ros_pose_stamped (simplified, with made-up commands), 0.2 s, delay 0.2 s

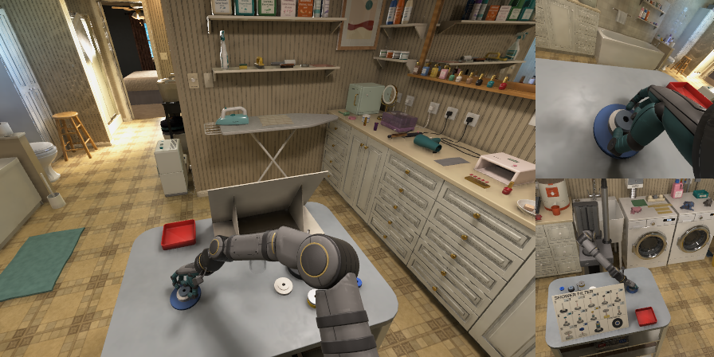R 507 290 878, -29 27 -92, 68 73 0, 24, tips 13 14 90, 13 64 92, 5 36 60. Base. Camera 28 139 1537, 84 -19 -51, -22 -98 0
pose: {position: {x: 0.5070, y: 0.2897, z: 0.8777}, orientation: {x: -0.360, y: -0.911, z: -0.074, w: 0.186}}
gripper: {position: 0.0237}
thumb: {thumb_x: 0.0132, thumb_y: 0.0142, thumb_z: 0.0902}
index: {index_x: 0.0133, index_y: 0.0645, index_z: 0.0915}
middle: {middle_x: 0.0051, middle_y: 0.0365, middle_z: 0.0603}
base: {forward: 0.0000, left: 0.0000, turn_left: 0.000}

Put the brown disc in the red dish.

pose: {position: {x: 0.5067, y: 0.2885, z: 0.8911}, orientation: {x: -0.364, y: -0.910, z: -0.074, w: 0.186}}
gripper: {position: 0.0371}
thumb: {thumb_x: 0.0124, thumb_y: 0.0032, thumb_z: 0.0972}
index: {index_x: 0.0124, index_y: 0.0756, index_z: 0.0985}
middle: {middle_x: 0.0051, middle_y: 0.0365, middle_z: 0.0625}
